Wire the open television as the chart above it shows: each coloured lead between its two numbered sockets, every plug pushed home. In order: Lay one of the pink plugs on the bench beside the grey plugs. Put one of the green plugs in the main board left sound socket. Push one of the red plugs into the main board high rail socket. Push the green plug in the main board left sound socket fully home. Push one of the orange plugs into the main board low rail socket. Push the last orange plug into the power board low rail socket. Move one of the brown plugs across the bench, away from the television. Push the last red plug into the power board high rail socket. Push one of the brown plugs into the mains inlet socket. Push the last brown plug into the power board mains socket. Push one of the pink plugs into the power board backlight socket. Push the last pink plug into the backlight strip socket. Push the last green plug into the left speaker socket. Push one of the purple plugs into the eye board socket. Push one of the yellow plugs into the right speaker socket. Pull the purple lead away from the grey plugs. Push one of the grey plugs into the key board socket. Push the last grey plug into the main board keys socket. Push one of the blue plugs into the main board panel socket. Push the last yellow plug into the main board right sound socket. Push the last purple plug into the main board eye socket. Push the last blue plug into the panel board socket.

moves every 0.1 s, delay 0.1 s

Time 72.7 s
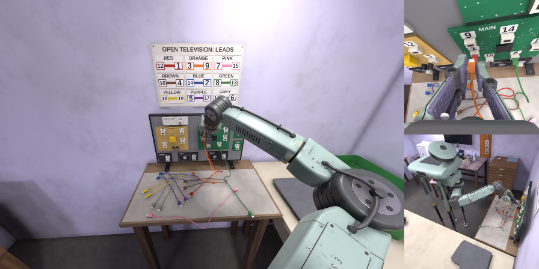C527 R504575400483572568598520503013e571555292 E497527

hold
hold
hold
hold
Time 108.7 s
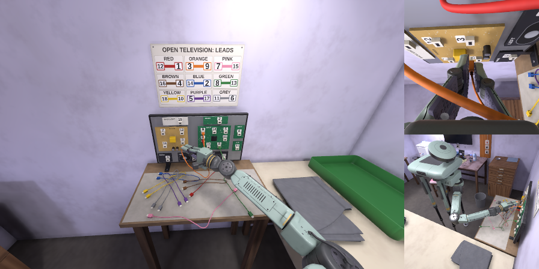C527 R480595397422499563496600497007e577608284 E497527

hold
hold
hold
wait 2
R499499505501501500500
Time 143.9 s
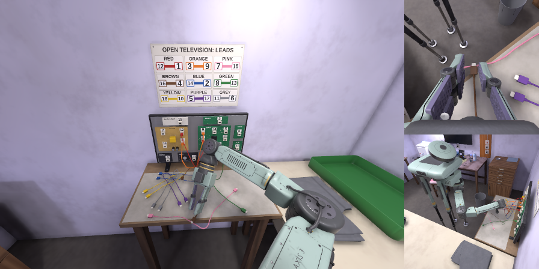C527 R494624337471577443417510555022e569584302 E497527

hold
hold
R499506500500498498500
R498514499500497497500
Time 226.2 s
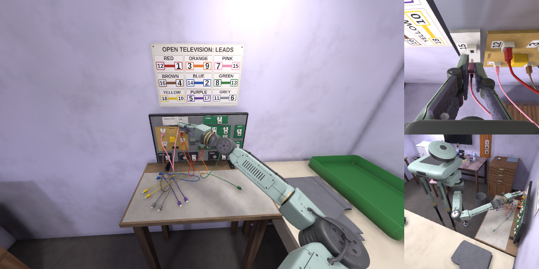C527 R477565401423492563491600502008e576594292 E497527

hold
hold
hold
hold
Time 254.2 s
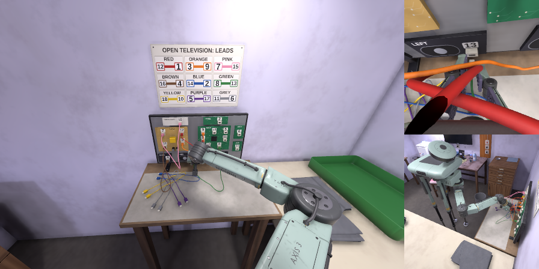C527 R490619404487571569599514504013e567579304 E497527

hold
hold
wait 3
R500500502
R500500504499500501500
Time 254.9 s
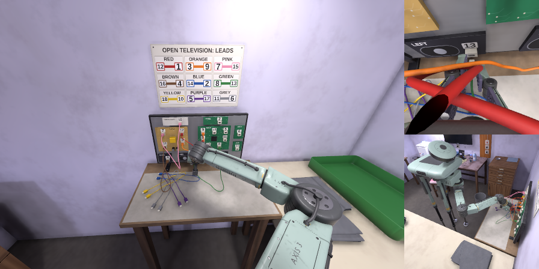C527 R490619403487571569599514504013e567579304 E497527

R499500506
R499500506e497498503
R500500505e498497502
R500501504e498499502
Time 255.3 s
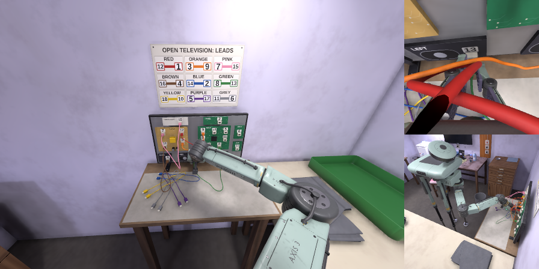C527 R489619406487572568599515504013e566579305 E497527

R500501504501500500500e499501501
R500501504503500500500e500503500
R500501505505501500500e500504500
R500501506505501500500
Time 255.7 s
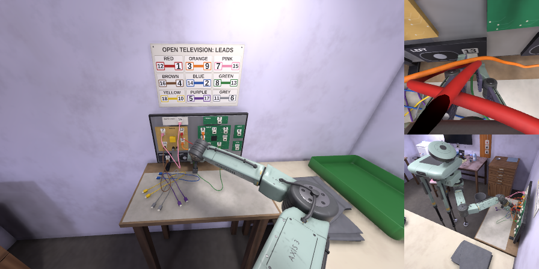C527 R489619406487571569599515504013e566578305 E497527

R500501506504501500500
R500501507503500500500
R501501509
R501501510
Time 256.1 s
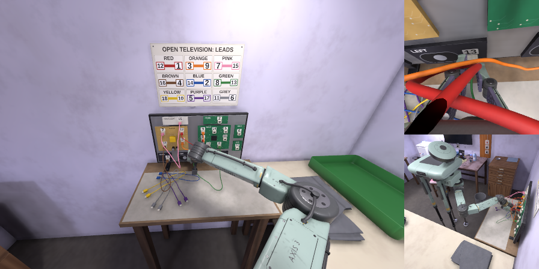C527 R489619407487569572599514504013e566579305 E497527

R500501509
R499501509
R499502509
R499502510
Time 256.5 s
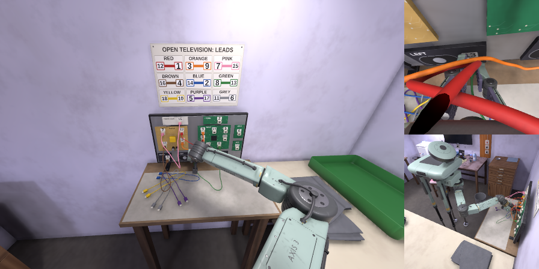C527 R489618408487569572599514504013e566579306 E497527

hold
R500502501500500500500
R500502501501501500500
hold
R499502502500500501500
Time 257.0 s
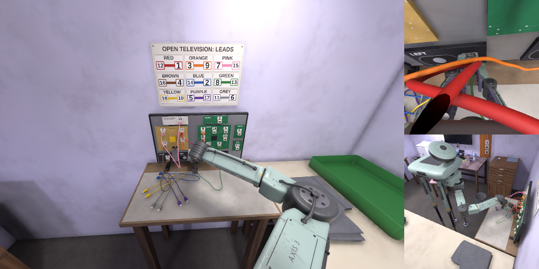C527 R490618407488568572599514504013e566579305 E497527

hold
hold
R500501500
hold
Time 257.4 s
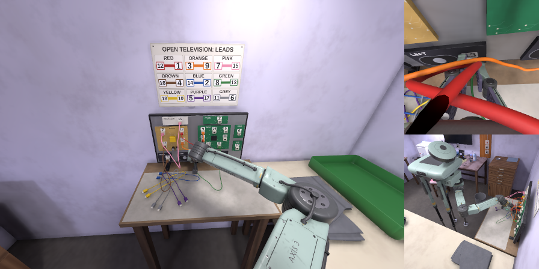C527 R489618408487568572599514504013e566579305 E497527

hold
hold
R500500500
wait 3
R500500500500500500510
R500500500500500500509
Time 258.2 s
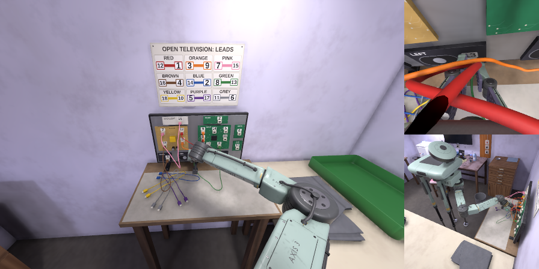C527 R490618407487568572599515504013e567580305 E497527

hold
hold
R500500500500500500524
R500500496
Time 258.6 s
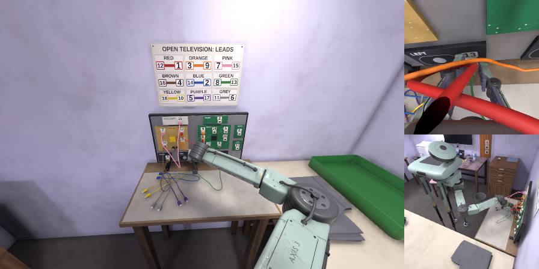C527 R489618407487568572599515504022e567580305 E497527

R501499490
R502499478
R502499465e514497482
R502501455e517498477
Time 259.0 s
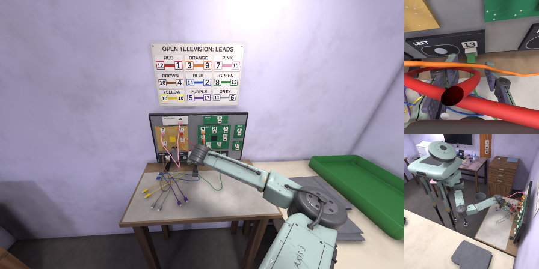C527 R490618401487568573599515504045e569580302 E497527

R502503448e518500474
R501503443e517501473
R499502441e516499473
R496501447497498499500e511494479
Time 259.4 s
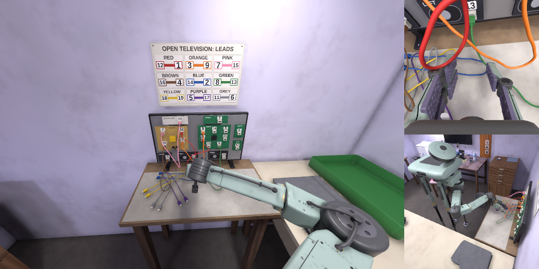C527 R490618378487567573599515504046e577579291 E497527

R494501453492495498500e509488483
R492503469483488495500e500478496
R489506484475482492500
R485508496470478488500
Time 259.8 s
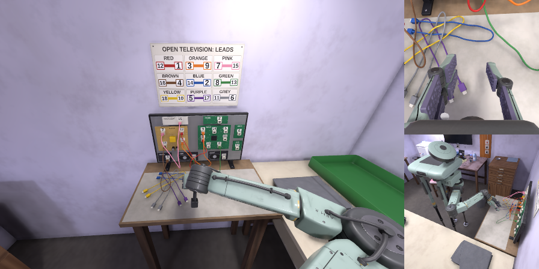C527 R488619362483579560598511514046e580575284 E497527

R482509500468477485500
R482510500470478484500
R483511500474481484500
R488512500482486488500
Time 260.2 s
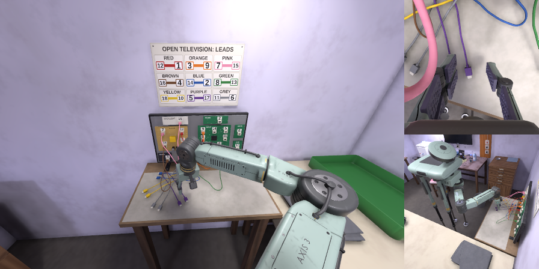C527 R481624361490598515591503541046e567566302 E497527

R493510500490492492500
R498506500496497496500
hold
hold
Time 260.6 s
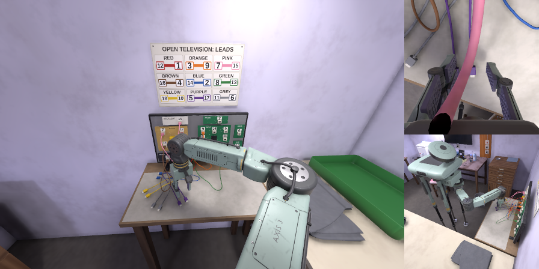C527 R478627361500600501586500551046e555565313 E497527

hold
hold
R503509494499498500472
R507518489499496500500e508507495
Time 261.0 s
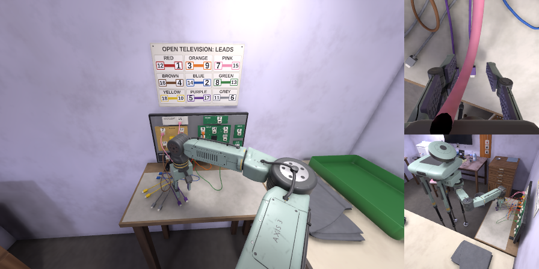C527 R479627361500600501586500551046e555565313 E497527

R508520489499497500500e509506494
R506515491500498500500
R503508495
hold
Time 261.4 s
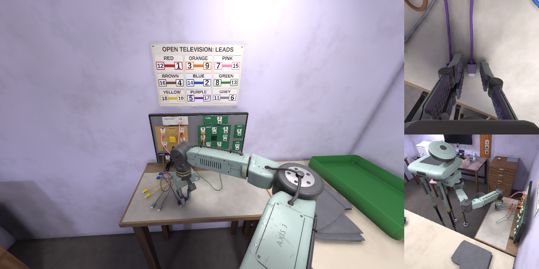C527 R481635357500600500584500555021e559568311 E497527

hold
R499500500499500500482
hold
R500500500
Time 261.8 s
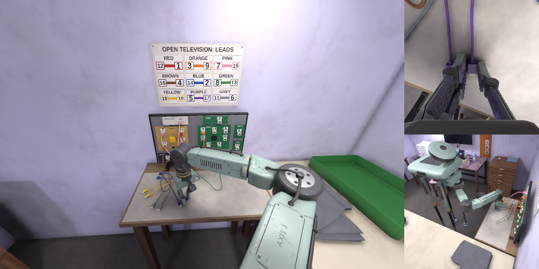C527 R481635357500600499584501555014e559568311 E497527

hold
hold
hold
R500499500
R501494498
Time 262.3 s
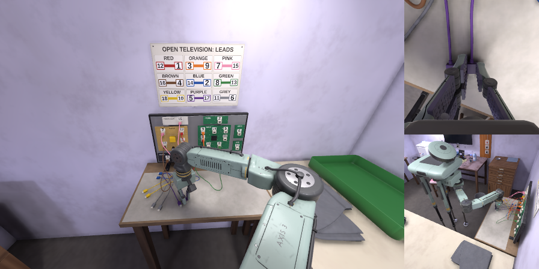C527 R481635357500600499584501555013e559568311 E497527

R503489496
R504486495
R503486495
R502491497
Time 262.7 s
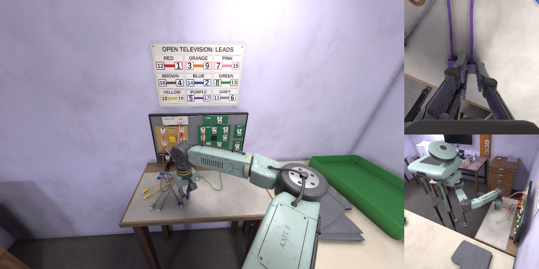C527 R482631355500600500584501555013e560567309 E497527

hold
hold
hold
hold
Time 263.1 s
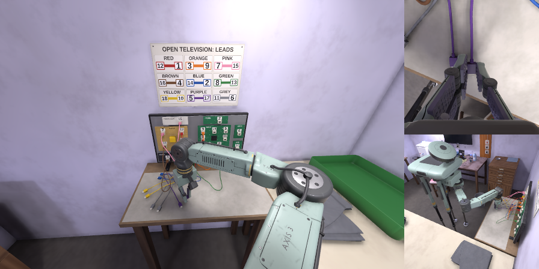C527 R483629355500600499584501555013e561566308 E497527

hold
R503498498500498500500
R507496494500495500500
R513493490500491500500
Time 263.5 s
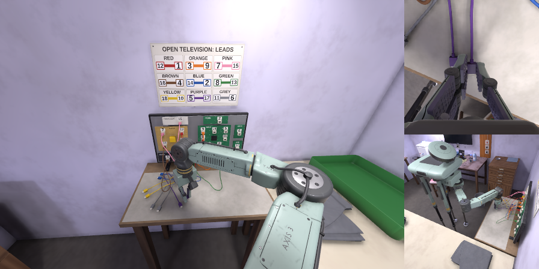C527 R483629354500600499583501556013e561566308 E497527

R519490486500487500500e515495482
R523489484500485500500
R525489484500484500500
R527492487500483500500
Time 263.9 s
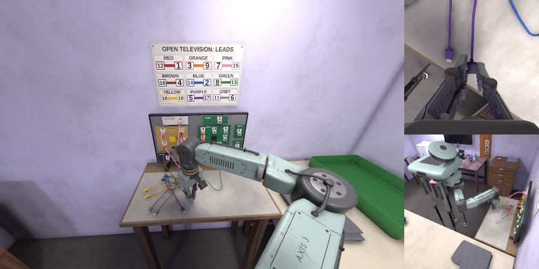C527 R490625349500600500573500569013e567564301 E497527

R530495490499483499500
R531496491499483499500e517505476
R531496491500484500500e516503474
R530496492500484500500
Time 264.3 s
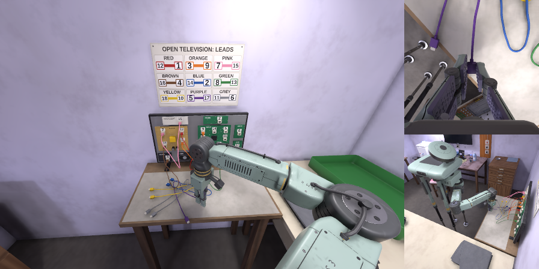C527 R502622344500600499554500584013e575567291 E497527

R527497492500486500500
R520499494500490499500
R513499497500493499500
R506499499
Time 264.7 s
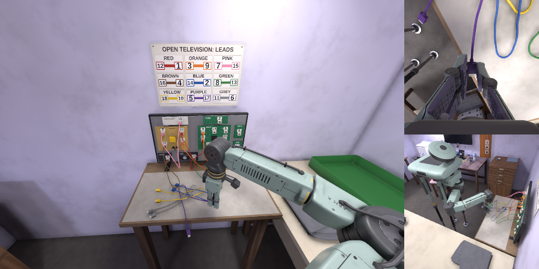C527 R514621341500600500536500593013e581569281 E497527

hold
R501500500
hold
hold
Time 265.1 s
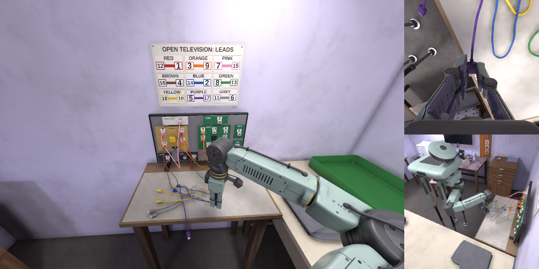C527 R515621340501600500533500594013e581569280 E497527

hold
hold
hold
R504500498500498500500
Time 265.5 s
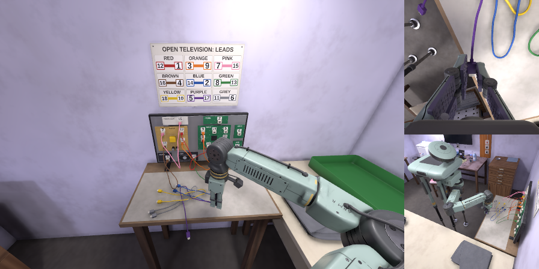C527 R515621340501600500533500594013e581569280 E497527

R511500495500495500500
R520500492500492501500e508504480
R527500489500489500500
R531500488500487500500
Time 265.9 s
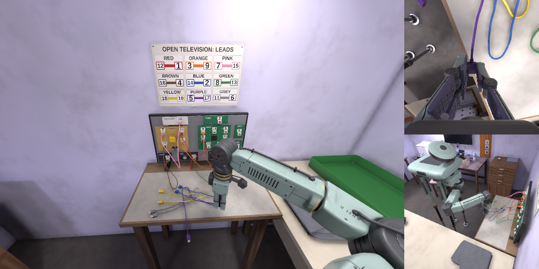C527 R520621339500600500527500596013e583571275 E497527

R532500490500487500500
R534500496500487500500e506506477
R534500503500487499500
R535500507500486499500
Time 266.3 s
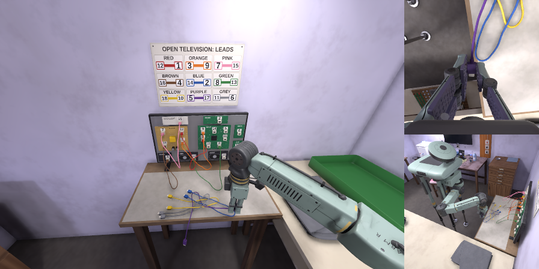C527 R533620335500600500508500600013e587574264 E497527

R535501510500486500500e502497488
R534500511500486500500e500486490
R534499511500486499500e500490493
R532500513501487499500e500500499
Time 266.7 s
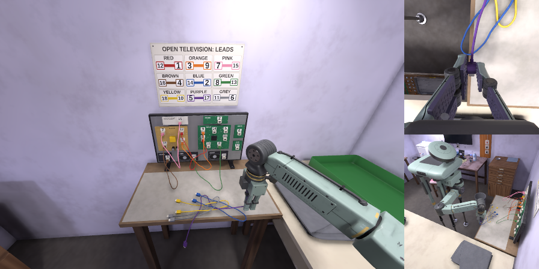C527 R548621339500600499487501599013e588573259 E497527

R531501516501487500500e500504503
R528501520500486500500e499505510
R524502523500486499500e498504514
R522502526501487499500e496500519
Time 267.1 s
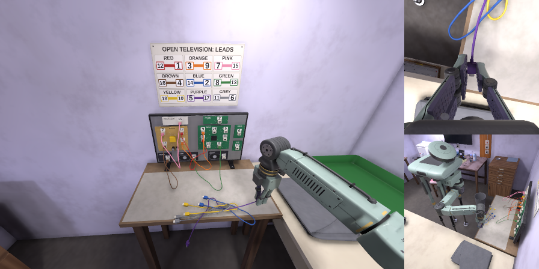C527 R561621345499600500468500595013e588574260 E497527

R522502528501487499500
R522502528501487499500
R520502525501487500500
R515501519501490500500
